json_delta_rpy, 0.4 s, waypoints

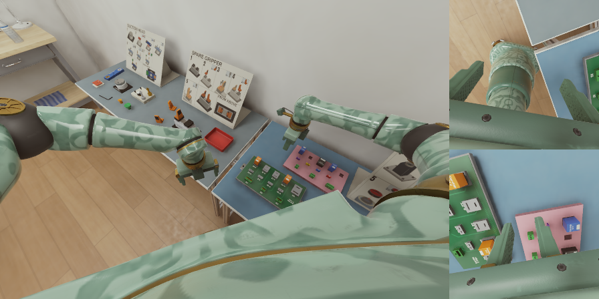R 400 -410 127, -1 -1 -100, 57 -82 0, 31. L 348 -8 157, 0 0 -100, 0 -100 0, 110. Base. Camera 86 -21 701, 54 -17 -83, -30 -96 0

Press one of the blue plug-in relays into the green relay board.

{"right": {"position": {"x": -0.8, "y": -61.4, "z": -10.3}, "rotation": {"roll": -0.3, "pitch": -1.0, "yaw": -40.7}}, "left": {"position": {"x": 0.0, "y": -0.1, "z": 0.0}}}
